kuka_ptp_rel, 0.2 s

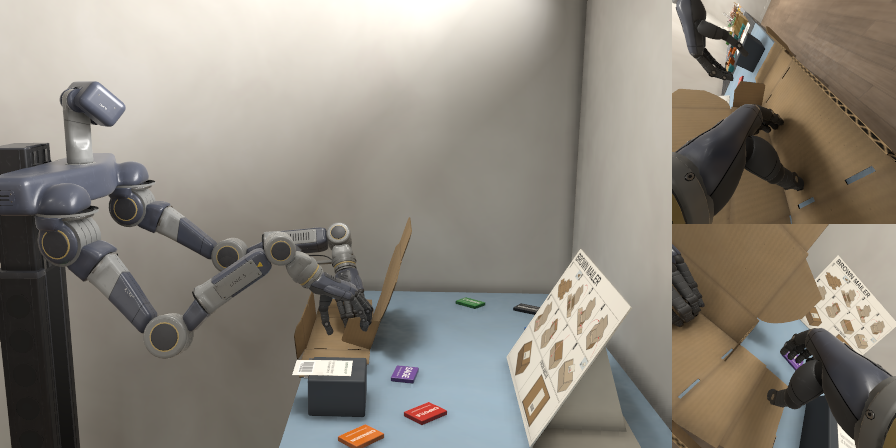R joints 10 52 -20 74 15 -77 5, 673 -164 943, 16 2 -99, 98 13 16, 60, tips 15 9 124, 21 84 126, 4 84 125, -13 85 122, -28 87 109. L joints -3 67 8 28 32 -84 -101, 681 80 865, 30 -4 -95, 7 100 -2, 91, tips 13 7 124, 18 -100 125, 4 -99 125, -12 -100 122, -28 -100 105. Torso joints 530. Base. Camera 728 -1708 1486, -5 98 -20, 100 5 -1

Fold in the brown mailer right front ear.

R: PTP_REL {A1 1.71, A2 3.69, A3 2.04, A4 -5.82, A5 6.52, A6 5.77, A7 -8.82}
R: GRIP(60.3)
L: GRIP(87.4)
